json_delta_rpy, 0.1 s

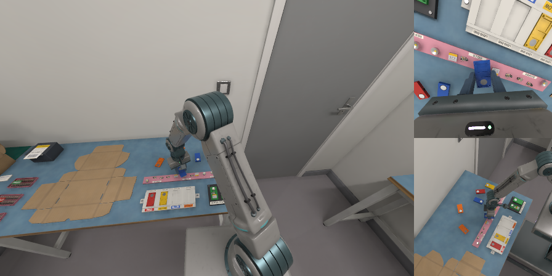R 465 269 62, 0 1 -100, -47 88 0, 35. Base. Camera 7 146 734, 73 -4 -68, -5 -100 0

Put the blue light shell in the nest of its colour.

{"arm": {"position": {"x": -26.0, "y": 4.2, "z": -1.9}, "rotation": {"roll": 0.2, "pitch": 0.0, "yaw": -5.1}, "grip": 0.30}}
